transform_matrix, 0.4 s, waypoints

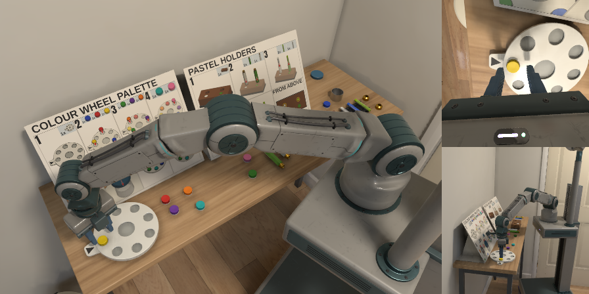R 532 506 52, -1 0 -100, -3 -100 0, 39. Base. Camera -1 668 893, 43 -52 -74, -77 -64 0
matrix: 0.999 -0.032 -0.010 0.532 -0.032 -0.999 0.002 0.506 -0.010 -0.002 -1.000 0.052; gripper: 0.039
base: 0.000 0.000 0.000

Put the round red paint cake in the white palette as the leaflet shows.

matrix: 0.991 -0.137 -0.005 0.519 -0.137 -0.991 -0.002 0.420 -0.004 0.003 -1.000 0.082; gripper: 0.042
